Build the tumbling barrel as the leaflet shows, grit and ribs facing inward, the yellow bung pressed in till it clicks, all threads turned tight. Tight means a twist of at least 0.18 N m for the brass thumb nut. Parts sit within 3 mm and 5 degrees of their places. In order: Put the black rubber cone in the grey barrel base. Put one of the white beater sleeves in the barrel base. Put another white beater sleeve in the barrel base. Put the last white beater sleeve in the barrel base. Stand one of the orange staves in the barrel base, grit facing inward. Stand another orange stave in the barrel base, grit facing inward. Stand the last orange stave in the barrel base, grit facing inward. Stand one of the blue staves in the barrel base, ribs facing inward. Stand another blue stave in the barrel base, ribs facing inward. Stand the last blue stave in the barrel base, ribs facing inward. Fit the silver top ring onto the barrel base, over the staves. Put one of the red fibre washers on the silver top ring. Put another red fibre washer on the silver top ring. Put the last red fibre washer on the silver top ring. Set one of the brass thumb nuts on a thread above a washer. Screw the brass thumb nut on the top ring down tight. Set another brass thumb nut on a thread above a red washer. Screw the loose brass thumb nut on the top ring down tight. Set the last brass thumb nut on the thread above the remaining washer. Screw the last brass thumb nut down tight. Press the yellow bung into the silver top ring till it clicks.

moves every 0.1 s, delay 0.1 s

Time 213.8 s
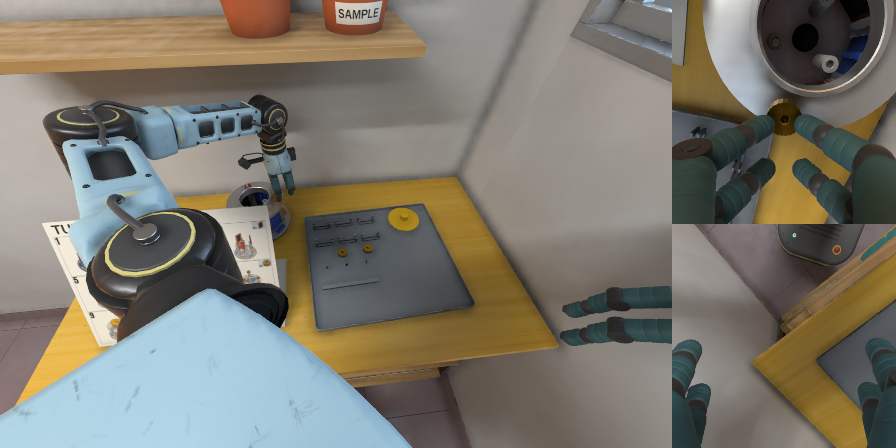C550 R582578267500600500415500553112t519434631i519566631m481566631r481434631e598514192 L461629388500600500443500582013t519515632i519486631m481486631r481514631e419555327 E549550

L489500505500420500500
L490504502500440500500
L495507500500468500500
L501507498500509500500
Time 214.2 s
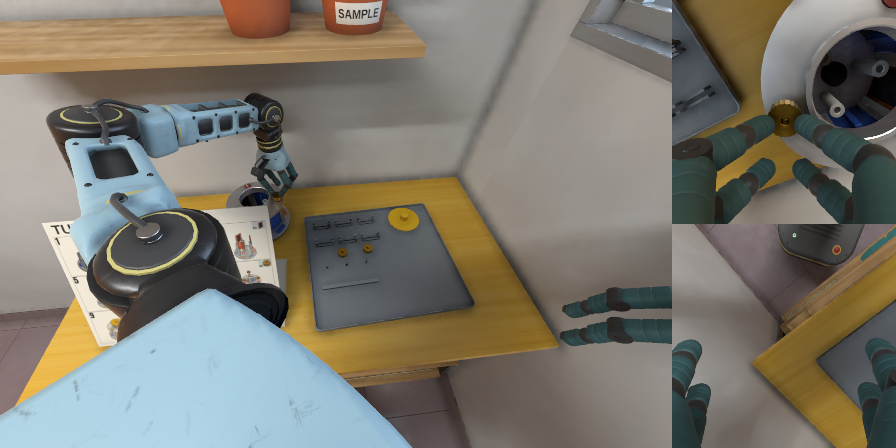C550 R582578267500600500415500553112t519434631i519566631m481566631r481434631e598514192 L458630390500600500402500519013t519515631i519486631m481486631r481514631e419555327 E549550

L507507496500543500500
L510506494500567500500i500500501
L510506491500578500500
Re500500499 L509506489500583499500e497503497
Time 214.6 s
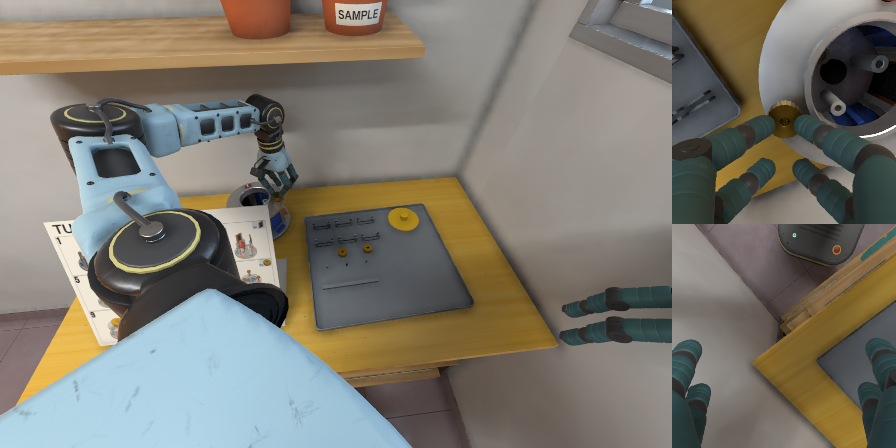C550 R582578267500600500415500553112t519434631i519566631m481566631r481434631e597514193 L460630390499600500416500554013t519515631i519486630m481486631r481514631e419555329 E549550

L507506487500585499500t499499500i500499501
L504506486500586499500
L501506485500586499500
L498506485500586499500i500498501
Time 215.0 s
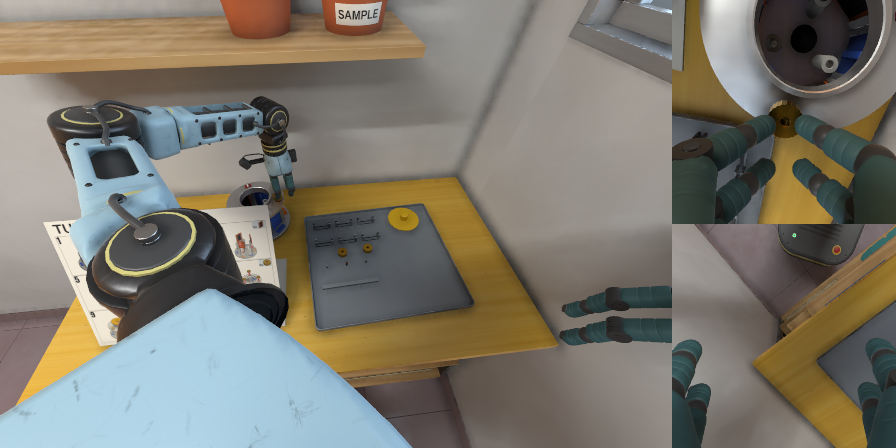C550 R582578267500600500415500553112t519434631i519566631m481566631r481434631e597514193 L462630387499600500487500599013t518515631i519486631m481486631r481514631e418555327 E549550

L496506486499585499500
L493506487499585499500e491500490
L491506489499586499500e492501491
L488506491498586499500i500498502e492501491
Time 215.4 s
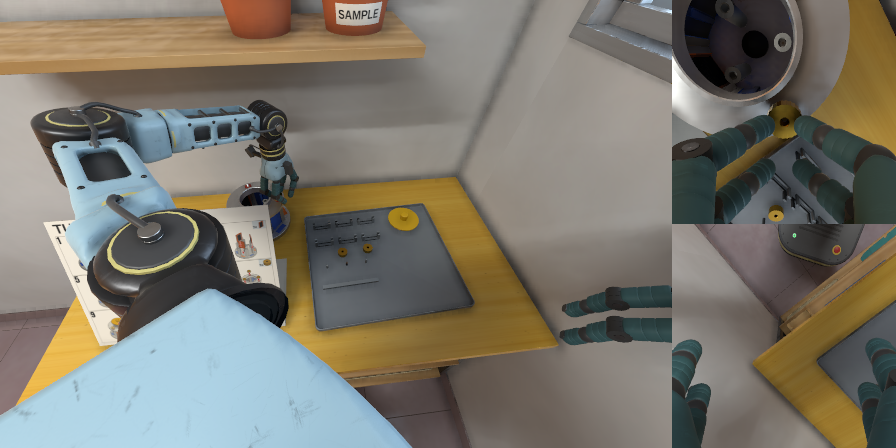C550 R582578267500600500415500553112t519434631i519566631m481566631r481434631e597514193 L460630383499600501568500573013t518515631i519486631m481486631r481514631e415555324 E549550

L487506493498586499500e494501492
L486506496498586500500t500500501i500499502e495501494
L486506499498586500500e496501495
L487507502499585500500e498501498
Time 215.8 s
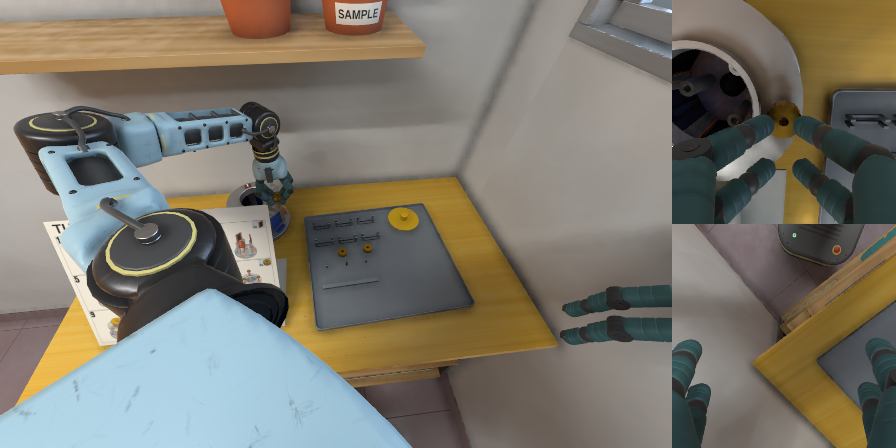C550 R582578267500600500415500553112t519434631i519566631m481566631r481434631e597514194 L457630382500600501600501493013t518514631i519485631m481486631r481514631e413555322 E549550

L487507505498585500500e500501500
L489507508498585500500
L491507510498586500500
L495507512498586501500t500501501i500500501
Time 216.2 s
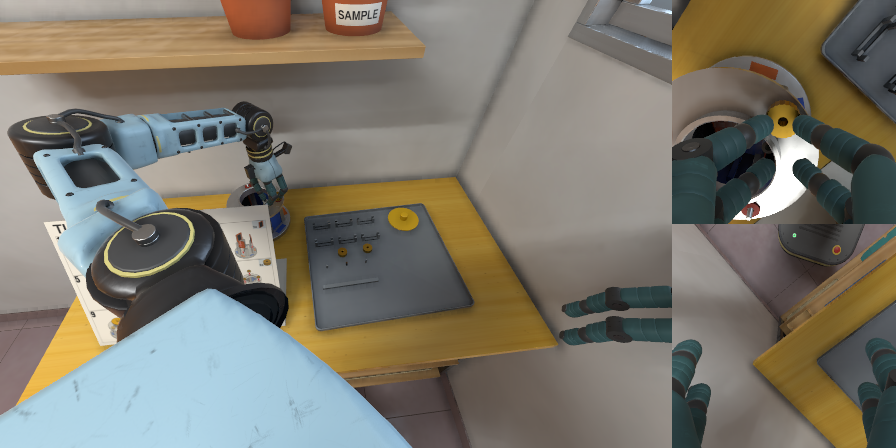C550 R582578268500600500415500553112t519434631i519566631m481566631r481434631e597514194 L453630383500600501559501419013t519514631i519485631m481486631r481514631e413555322 E549550

L497506512499582501500
L499503509499561501500
L500499505499538501500t500502500
L500498502
